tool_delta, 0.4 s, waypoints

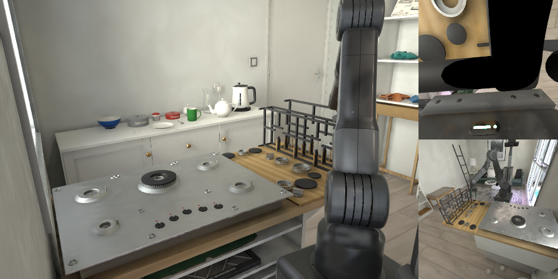R 496 434 1051, -4 100 7, 87 0 49, 52. Base. Camera 519, -1 30 95, 100 4 0

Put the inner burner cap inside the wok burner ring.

R495500556 B500500500
